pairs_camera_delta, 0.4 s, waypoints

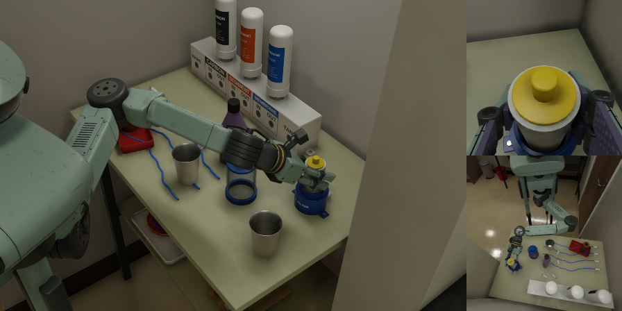R 198 40 1245, 73 22 65, 42 61 -67, 45. Base. Camera 963, 0 -74 -67

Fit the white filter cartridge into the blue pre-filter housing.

position x=+0 y=+9 z=+9 rotation rx=+0.0 ry=-0.7 rz=+0.7 grip=-9 | base forward=+0 left=+1 turn_left=+0.0
